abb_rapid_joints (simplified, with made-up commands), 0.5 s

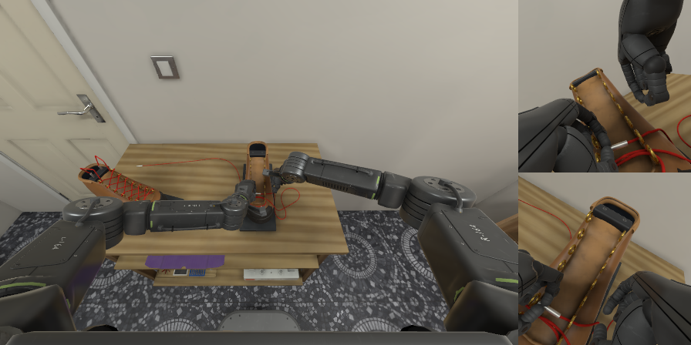R joints 64 31 -88 91 47 -58 77, 541 -51 132, -20 25 -95, 98 -2 -21, 6, tips 15 26 90, 15 53 92, 5 36 62, -8 34 55, -18 33 50. L joints 56 29 -99 100 -10 -60 111, 530 18 115, 34 -26 -90, -94 -2 -34, 0, tips 15 -32 91, 17 -44 92, 5 -37 54, -9 -35 48, -18 -34 44. Torso joints 848. Base. Head 0 50. Camera 132 0 713, 64 0 -77, 0 -100 0
T_ROB_R: MoveAbsJ [63.7,30.8,-88.1,90.9,46.9,-58.3,76.7], v10, fine, tool0;
T_ROB_R: g_MoveTo 5.9;
T_ROB_R: Set_thumb [14.5,26.1,90.5];
T_ROB_R: Set_index [14.7,53.0,91.6];
T_ROB_R: Set_middle [5.2,36.2,62.0];
T_ROB_R: Set_ring [-8.0,34.0,55.3];
T_ROB_R: Set_little [-18.1,33.0,49.8];
T_ROB_L: MoveAbsJ [55.6,29.4,-98.6,99.7,-9.7,-59.8,111.3], v10, fine, tool0;
T_ROB_L: g_MoveTo 0.0;
T_ROB_L: Set_thumb [14.7,-32.0,90.8];
T_ROB_L: Set_index [16.8,-43.7,92.1];
T_ROB_L: Set_middle [5.4,-37.0,54.4];
T_ROB_L: Set_ring [-8.9,-35.4,48.2];
T_ROB_L: Set_little [-18.0,-34.5,43.7];
Set_torso [847.9];
Set_base [0.0,0.0,0.0];
Set_head [0.1,50.1];

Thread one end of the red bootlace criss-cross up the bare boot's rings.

T_ROB_R: MoveAbsJ [64.0,35.7,-86.2,94.7,50.2,-55.8,74.5], v50, fine, tool0;
T_ROB_R: Set_thumb [14.5,25.8,90.5];
T_ROB_R: Set_index [14.5,52.6,92.2];
T_ROB_R: Set_middle [5.2,36.3,62.1];
T_ROB_R: Set_little [-17.8,32.8,49.4];
T_ROB_L: MoveAbsJ [57.9,30.6,-99.8,103.3,-6.8,-65.4,107.9], v40, fine, tool0;
T_ROB_L: Set_thumb [15.6,-36.0,88.1];
T_ROB_L: Set_index [17.2,-38.4,88.6];
T_ROB_L: Set_middle [5.4,-37.0,54.6];
T_ROB_L: Set_ring [-9.0,-35.6,47.9];
T_ROB_L: Set_little [-17.5,-34.1,44.0];
Set_base [0.0,0.1,0.0];
Set_head [0.0,50.0];
